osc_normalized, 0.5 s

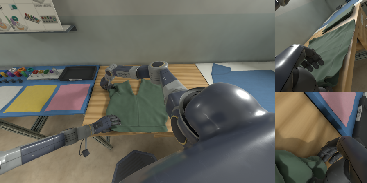R 668 -149 143, 10 -29 -95, 60 78 -17, 44, tips 15 17 124, 21 76 126, 4 76 126, -12 77 121, -28 79 109. L 346 -46 150, -4 -50 -87, 6 87 -50, 49, tips 15 -16 125, 21 -80 125, 4 -79 125, -12 -80 122, -28 -82 109. Base. Head -34 52. Camera 96 -42 769, 51 -35 -78, -56 -83 0

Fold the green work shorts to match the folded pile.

[0.000, 0.000, 0.000, 0.000, 0.000, 0.000, 0.47, 0.000, 0.053, 0.000, 0.000, -0.077, -0.001, 0.000, -0.060, 0.000, 0.000, -0.060, 0.000, 0.000, -0.065, 0.000, 0.000, 0.000, 0.000, 0.000, 0.000, 0.000, 0.32, 0.000, -0.068, -0.003, 0.000, 0.054, 0.000, 0.000, 0.063, 0.000, 0.000, 0.062, 0.000, 0.000, 0.068, 0.000, 0.000, 0.000, 0.000, 0.000, 0.000]
